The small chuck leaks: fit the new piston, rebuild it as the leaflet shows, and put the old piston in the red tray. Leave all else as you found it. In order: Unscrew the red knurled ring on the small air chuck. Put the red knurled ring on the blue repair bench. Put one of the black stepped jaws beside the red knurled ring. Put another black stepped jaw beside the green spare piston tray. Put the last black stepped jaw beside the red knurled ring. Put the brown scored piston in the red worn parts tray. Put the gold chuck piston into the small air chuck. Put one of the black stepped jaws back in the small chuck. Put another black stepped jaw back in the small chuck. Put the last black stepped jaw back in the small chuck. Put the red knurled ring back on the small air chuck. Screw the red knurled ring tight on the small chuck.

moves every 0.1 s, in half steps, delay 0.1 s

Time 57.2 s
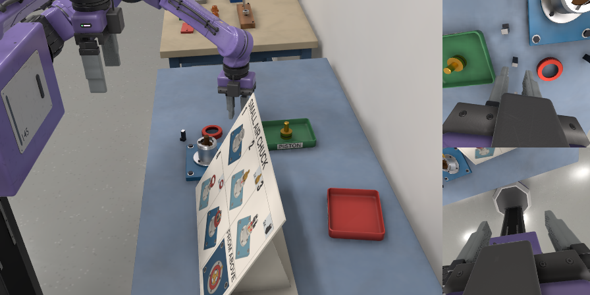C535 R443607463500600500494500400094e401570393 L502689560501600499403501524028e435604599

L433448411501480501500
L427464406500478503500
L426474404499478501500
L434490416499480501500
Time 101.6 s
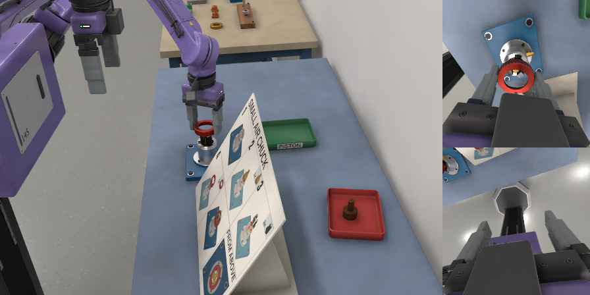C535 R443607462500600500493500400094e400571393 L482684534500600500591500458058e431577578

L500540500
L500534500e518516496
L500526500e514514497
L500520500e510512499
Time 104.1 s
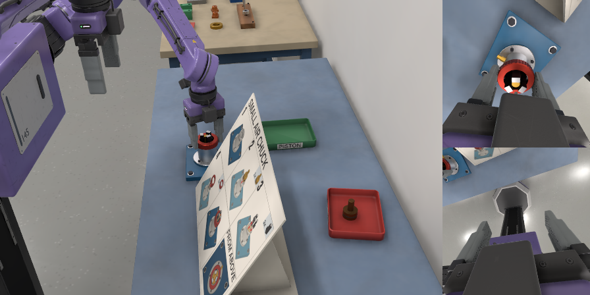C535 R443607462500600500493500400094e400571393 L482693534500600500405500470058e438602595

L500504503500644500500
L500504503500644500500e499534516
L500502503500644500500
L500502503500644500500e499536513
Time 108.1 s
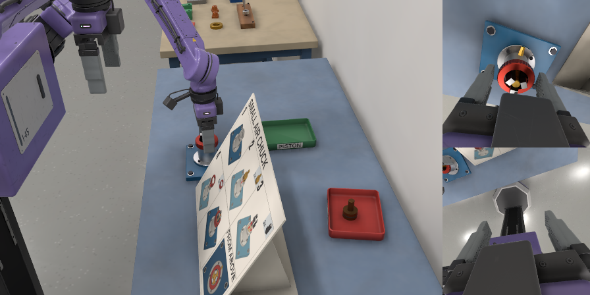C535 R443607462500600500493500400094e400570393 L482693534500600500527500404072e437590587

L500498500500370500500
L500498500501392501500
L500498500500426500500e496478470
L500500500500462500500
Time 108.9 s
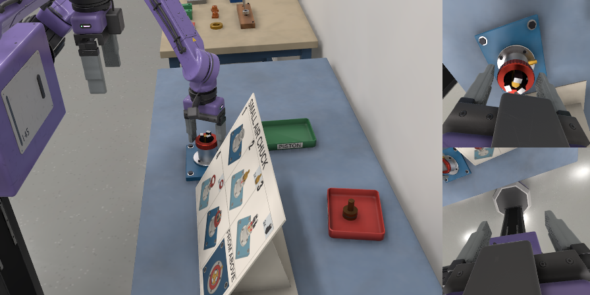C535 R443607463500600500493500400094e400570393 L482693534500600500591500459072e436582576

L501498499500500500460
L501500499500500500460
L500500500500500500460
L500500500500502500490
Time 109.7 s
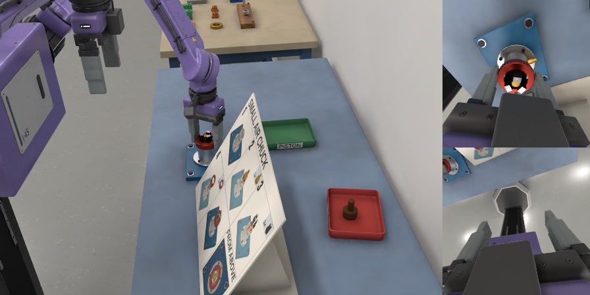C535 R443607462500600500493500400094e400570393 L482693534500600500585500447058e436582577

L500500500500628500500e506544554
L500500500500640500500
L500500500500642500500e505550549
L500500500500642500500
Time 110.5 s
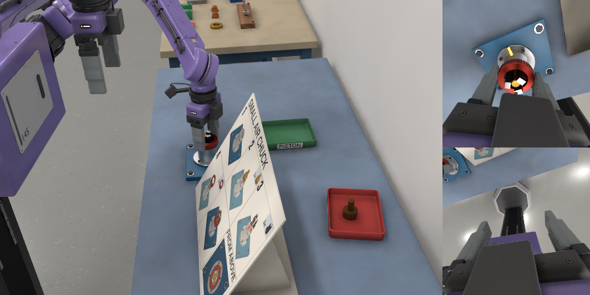C535 R443607462500600500493500400094e400570392 L482693534500600500442500419058e438596592

L501500501500642500500e500538523
L501500501500642500500
L500500503500642500500e497540523
L500500503500642500500
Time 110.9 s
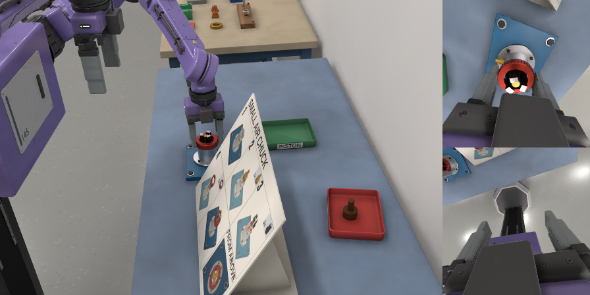C535 R443607462500600500493500400094e400570393 L482693534500600500400500492058e438603596

L500500503500642500500
L501500501500642500500e497534517
L501500501500642500500
L501500501500642500500
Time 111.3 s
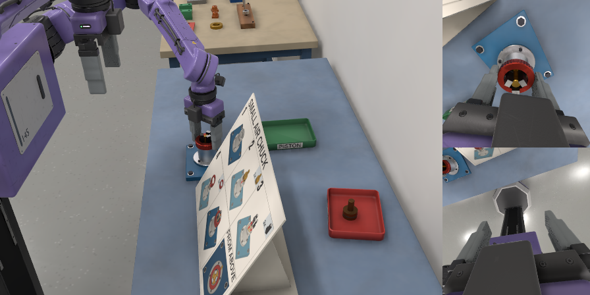C535 R443607462500600500493500400094e400571393 L482694534500600500430500571058e437609599

L501500501500644500500e496526513
L501500501500644500500
L500500503500630500500
L500500503500608500500e497522509
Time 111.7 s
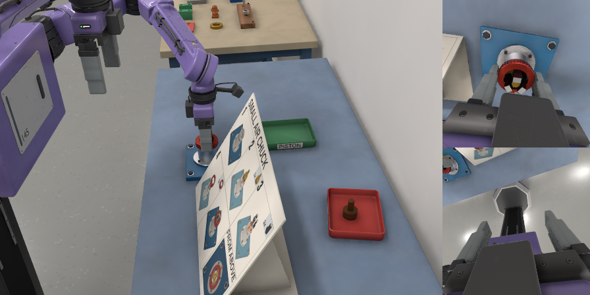C535 R443607462500600500493500400094e400570393 L482694534500600500509500600058e437614601

L500500503500574500500
L501500501500540500500
hold
hold
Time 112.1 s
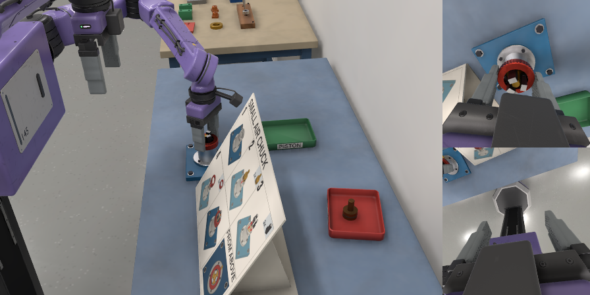C535 R443607462500600500493500400094e400570392 L482694534500600500549500587058e437617602

hold
L500500503500498500514
hold
hold
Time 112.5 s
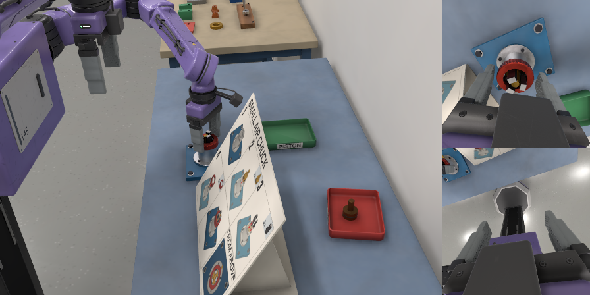C535 R443607462500600500493500400094e400570392 L482694534500600500550500587072e437617602

L499500499500500500500
L499500499500496500500
L500500497500476500500
L500500500500446500500
L500500500500410500500
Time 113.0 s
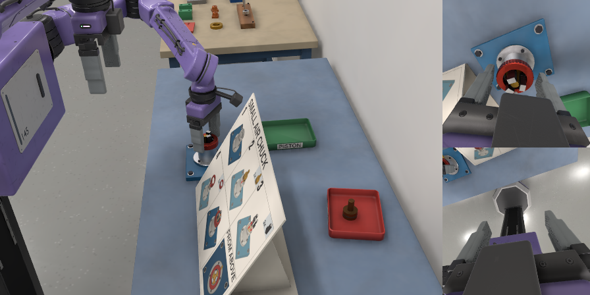C535 R443607462500600500493500400094e400570392 L482694534500600500546500589072e437617602

L500500500500382500500e501480493
L499498499500364500500
L499498499500358500500e501480493
L500498500500358500500
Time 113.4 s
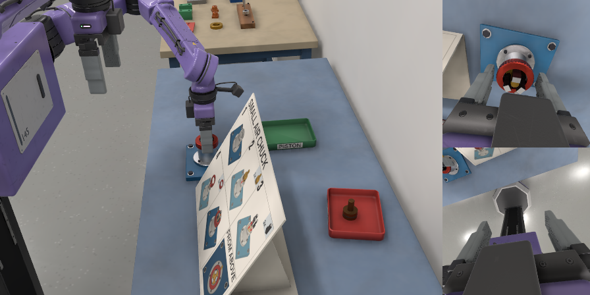C535 R443607462500600500493500400094e400570393 L482694534500600500484500599072e437613601

L500500500500358500500
L500500500500358500500e503468486
L500500500500358500500
L500500500500358500500e501470484
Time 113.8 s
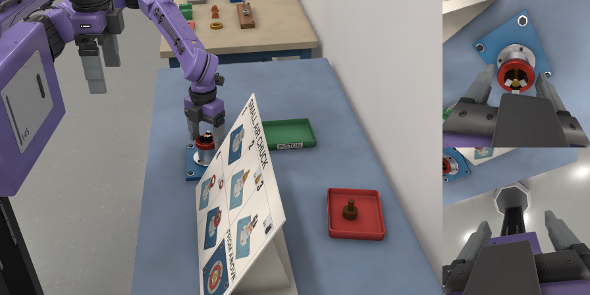C535 R443607462500600500493500400094e400570392 L482694534500600500414500552072e437608599

L500500500499358501500
L500500500499358501500e501468482
L500498500499358501500
L499500499501358501500e501464476
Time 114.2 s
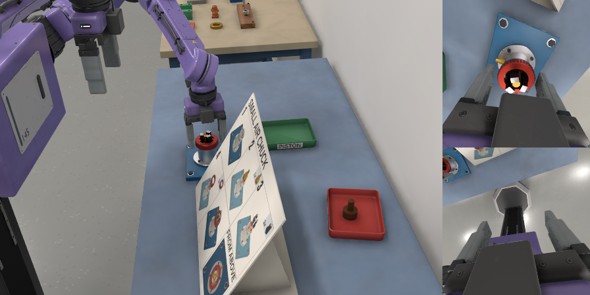C535 R443607462500600500493500400094e400570393 L482694534500600500409500458072e438601595

L499500499501358501500
L499500499501358501500e500462472
L500498500500358500500
L500498500500358500500e497458466
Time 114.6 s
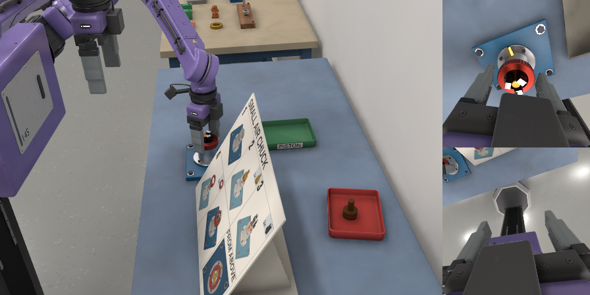C535 R443607462500600500493500400094e400570393 L482694534500600500463500407072e438596591

L500500500500358500500
L500500500500358500500e497458458
L500500500500362500500
L500500500500380500500
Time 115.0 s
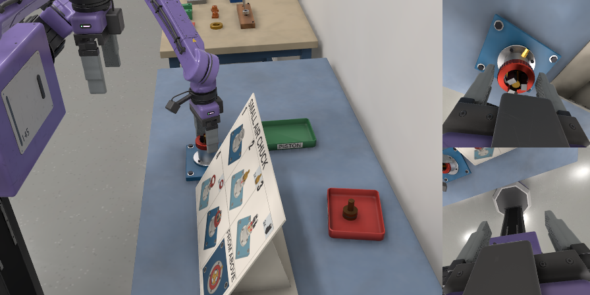C535 R443607462500600500493500400094e400570393 L482694534500600500547500412072e437588584

L500498500500406500500e497472463
L500498500500444500500
hold
hold
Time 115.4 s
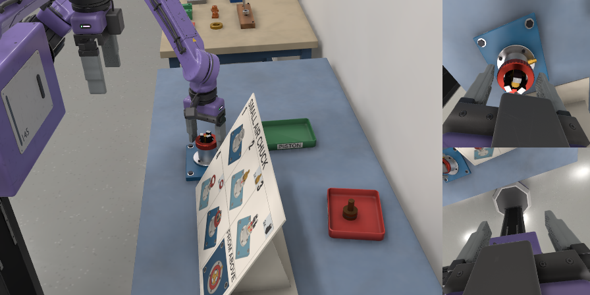C535 R443607462500600500493500400094e400570393 L482693534500600500590500456072e437582577

hold
hold
L500500500500500500460
L500500500500500500460
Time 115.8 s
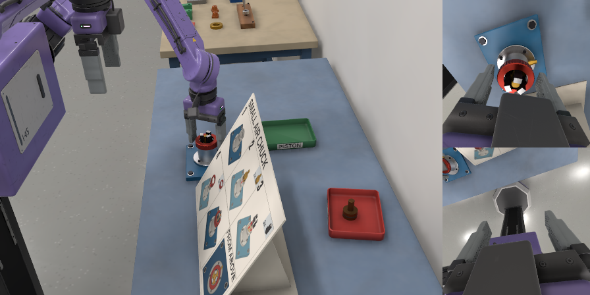C535 R443607462500600500493500400094e400570392 L482694534500600500591500458059e437582577

L500500500500500500460
L500500500500500500490
L500500500500504500490
L500500500500526500490
L500500500500554500500
L500500500500590500500e503530540
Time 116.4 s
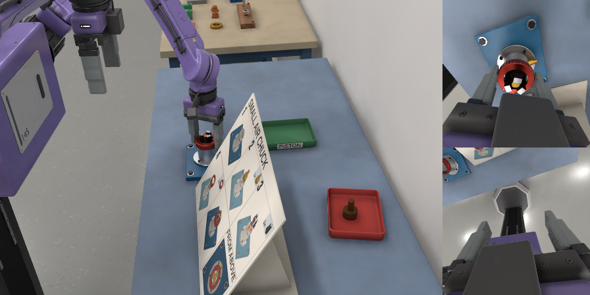C535 R443607462500600500493500400094e400570392 L482694534500600500589500455058e437582578

L500500500500618500500
L500500500500636500500e503548554
L500500500500642500500
L500500500500642500500e503548545
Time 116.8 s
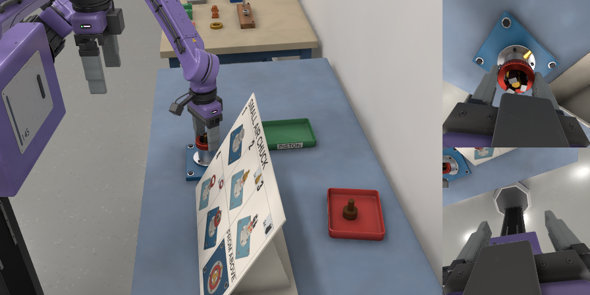C535 R443607462500600500493500400094e400571393 L482694534500600500534500406058e437590587

L500500500500642500500
L499500501500642500500e502546535
L499500501500642500500
L499500501500642500500e499542530
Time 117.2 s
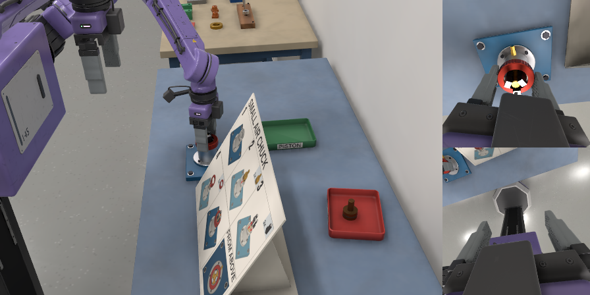C535 R443607462500600500493500400094e400570392 L482694534500600500451500413058e438598593

L500500503500642500500
L500500503500642500500e500540523
L500500503500642500500
L500500503500642500500
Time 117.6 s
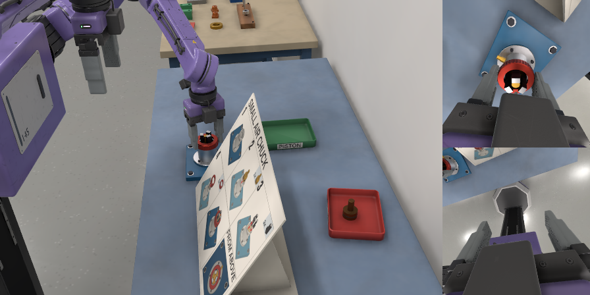C535 R443607462500600500493500400094e400570392 L482694534500600500404500471058e438603596

L500500503500642500500e497534517
L500500503500642500500
L500500503500642500500
L500500503500642500500e499530510
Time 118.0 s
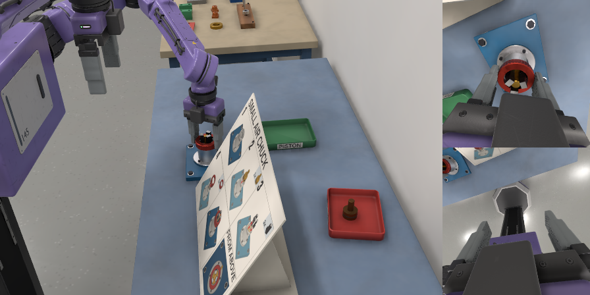C535 R443607462500600500493500400094e400570392 L481694534500600500416500554058e437609599

L501500501500642500500
L501500501500642500500
L501500501500640500500e499524507
L501500501500620500500
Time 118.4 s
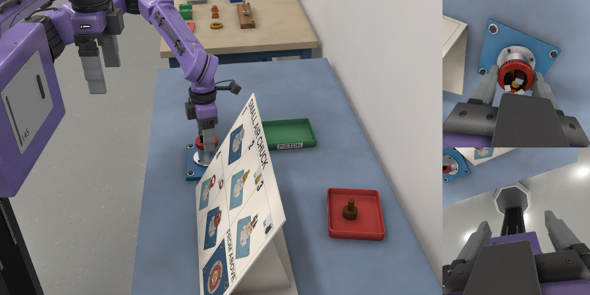C535 R443607462500600500493500400094e400570393 L481694534500600500498500600058e437615601

L501500501500594500500
L501500501500556500500
hold
hold
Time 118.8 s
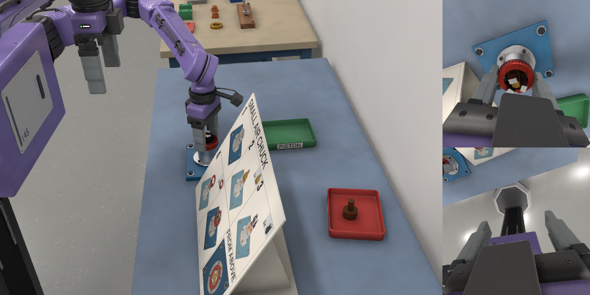C535 R443607462500600500493500400094e400570393 L481694534500600500547500588058e437617602

hold
L501500501500500500514
hold
hold
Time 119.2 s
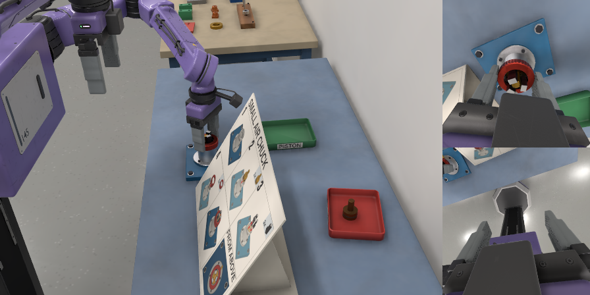C535 R443607462500600500493500400094e400570393 L482694534500600500550500587063e437617602

hold
L499500499500494500500
L499500499500474500500e500500500
L500500500500446500500
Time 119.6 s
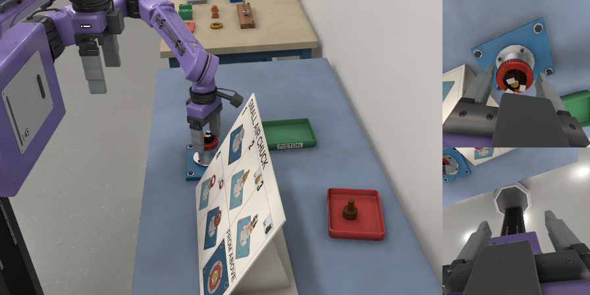C535 R443607462500600500493500400094e400570393 L482694534500600500549500587072e437617602

L500500500500410500500
L500500500500382500500e500482497
L499500499500364500500
L499498499500358500500
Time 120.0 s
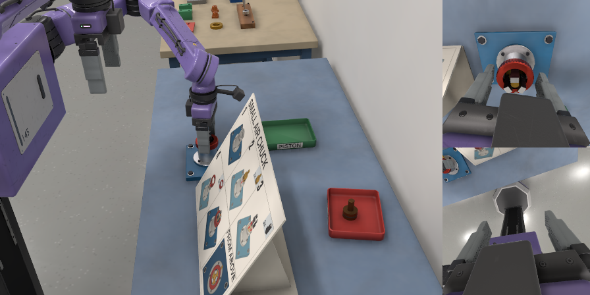C535 R443607462500600500493500400094e400570393 L482694534500600500505500600072e437615601

L500498500500358500500e503472489
L500498500500358500500
L500500500500358500500e503476489
L500500500501358501500
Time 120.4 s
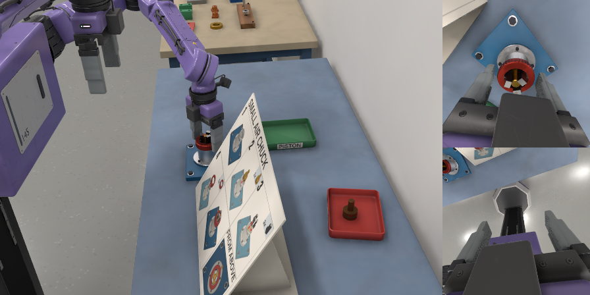C535 R443607462500600500493500400094e400570393 L482694534500600500420500561072e437609599

L500500500501358501500e503472486
L500500500500358500500
L500500500500358500500e500468483
L500500500500358500500
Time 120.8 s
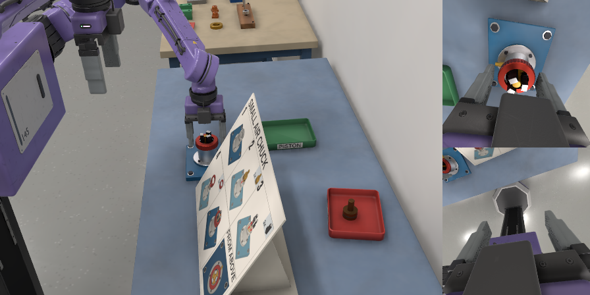C535 R443607462500600500493500400094e400570392 L482694534500600500402500478072e438603596

L499498499500358500500e500464477
L499498499500358500500
L499500499500358500500e500462475
L500500500499358501500
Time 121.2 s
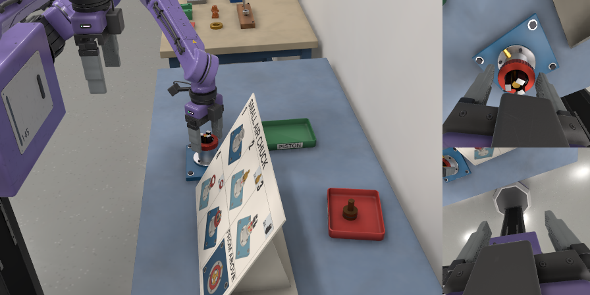C535 R443607462500600500493500400094e400570393 L482694534500600500444500417072e438598593

L500500500499358501500e500460466
L500498500500358500500
L500498500501358501500e497458458
L500498500501362501500
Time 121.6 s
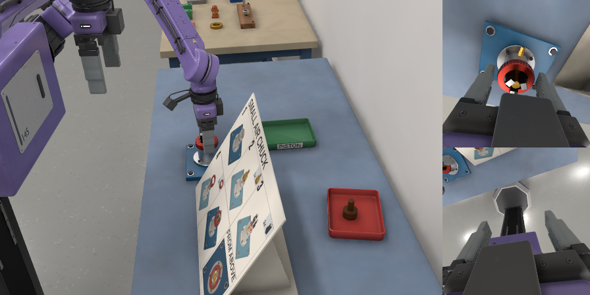C535 R443607462500600500493500400094e400570392 L482694534500600500527500404072e438590587

L500500500500380500500
L500500500500406500500e495472465
L499500501500444500500
hold
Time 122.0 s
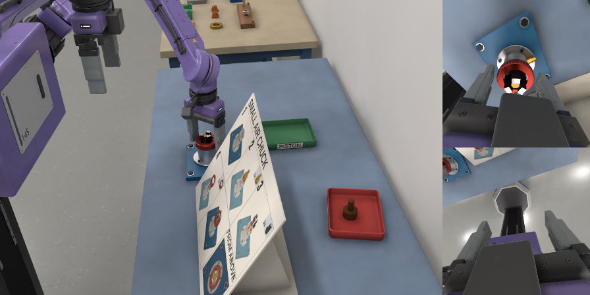C535 R443607462500600500493500400094e400570393 L482694534500600500586500449072e437584579

hold
hold
hold
L500500500500500500460
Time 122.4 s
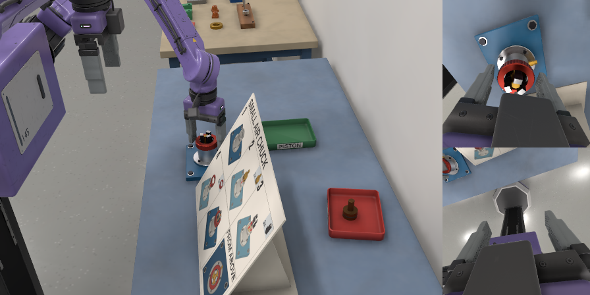C535 R443607462500600500493500400094e400570393 L482694534500600500591500458072e437583578

L500500500500500500460
L500500500500500500460
L500500500500500500490
L500500500500504500490
L500500500500526500490
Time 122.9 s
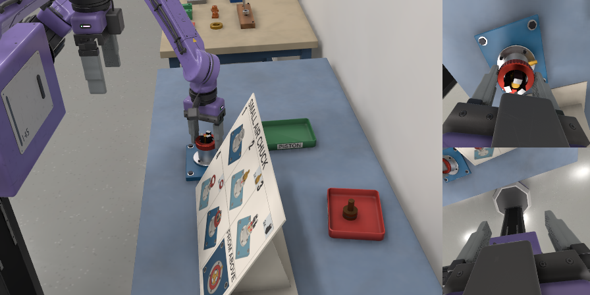C535 R443607462500600500493500400094e400570393 L482694534500600500591500458058e437583578

L500500500500554500500
L500500500500588500500e503528537
L500500500499612499500
L500500500499626499500e505544549
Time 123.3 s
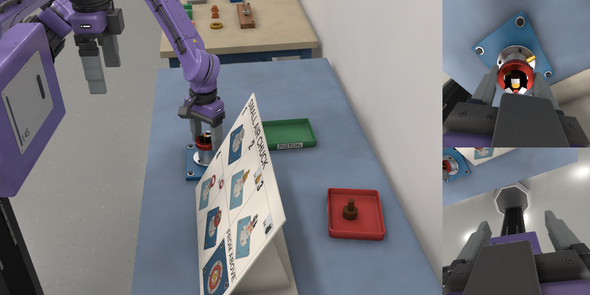C535 R443607462500600500493500400094e400570393 L482694534500600500570500429058e437585581

L500500500500630500500
L500500500500632500500e502546544
L499500501499632501500
L499500501499632501500
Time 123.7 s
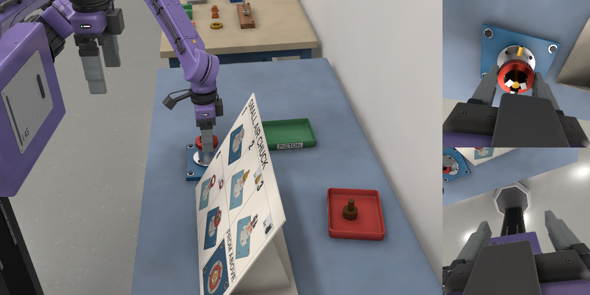C535 R443607462500600500493500400094e400570392 L482694534500600500499500400058e438592588

L499500501500632500500e500540531
L499500501499632499500
L499500501499632499500
L500500503500634500500e499536521
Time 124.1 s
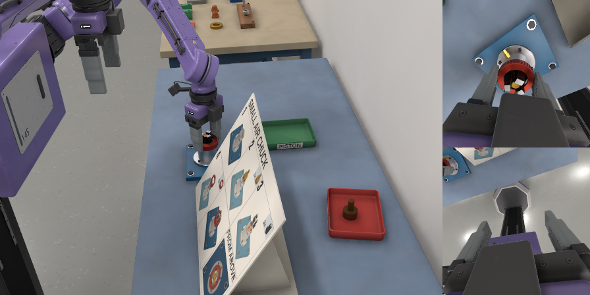C535 R443607462500600500493500400094e400570393 L482694534500600500427500432058e438600594

L500500503500634500500
L500500503500632500500
L500500503500632500500e499532516
L500500503500632500500
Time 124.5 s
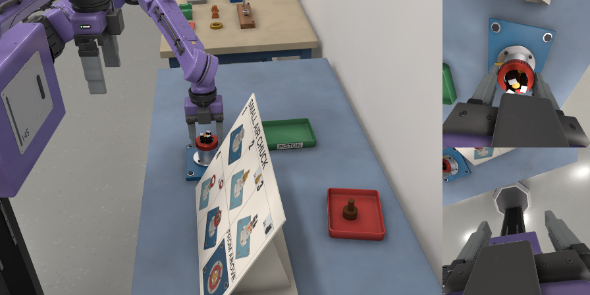C535 R443607462500600500493500400094e400571393 L482694534500600500400500506058e438605597

L500500503500632500500
L501500504500632500500e500528508
L501500504500632500500
L501500504500634500500e499530510
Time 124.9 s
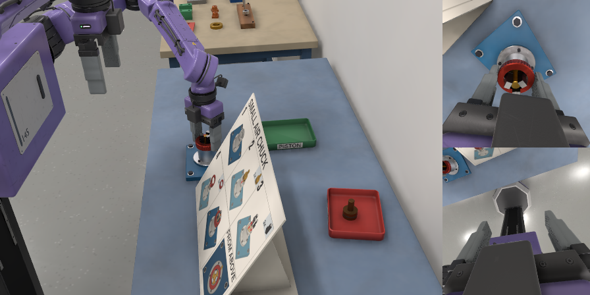C535 R443607462500600500493500400094e400570393 L481694534500600500435500576058e437610600

L503500503500630500500
L503500503501620499500
L503500503501604499500e497522509
L503500503501584499500
